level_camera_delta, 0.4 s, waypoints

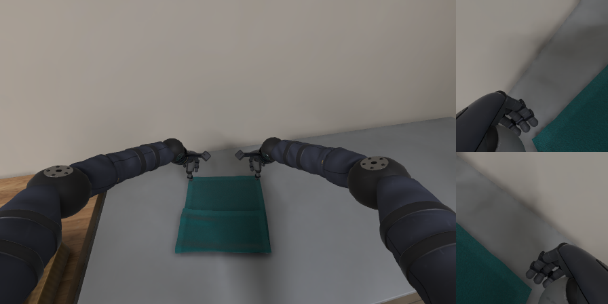R 110 612 602, 1 100 -4, -16 4 99, 36, tips 15 21 124, 21 72 125, 4 72 125, -12 73 122, -28 75 109. L -141 612 597, 0 100 -4, -16 -4 -99, 36, tips 15 -21 124, 21 -72 125, 4 -72 125, -13 -73 122, -28 -75 109. Base. Head 0 40. Camera 1464, 0 64 77, 100 0 0

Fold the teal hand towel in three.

R499535510500500500499t500500500i500500500m500500500r500499500l500499500 L499535510500500500501t500499500i500500500m500500500r500501500l500501500 B500500500
